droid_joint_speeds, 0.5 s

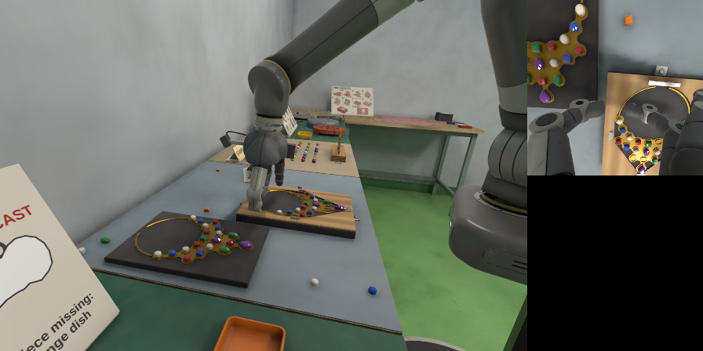R joints -53 28 -35 106 5 56 62, 552 222 850, 7 1 -100, 37 -93 1, 29, tips 0 -28 158, 30 125 157, 0 25 160, -30 125 157. Torso joints 624. Base. Camera 217 747 1134, 50 -80 -33, -84 -54 5

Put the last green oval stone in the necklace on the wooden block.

[-0.14, 0.39, 0.00, -0.54, 0.19, -0.24, 0.32, 0.81, 0.000, 0.000, 0.000, 0.000, 0.000, 0.000, 0.000, 0.000, 0.000, 0.000, 0.000, 0.000, 0.001, 0.000, 0.000, 0.000]
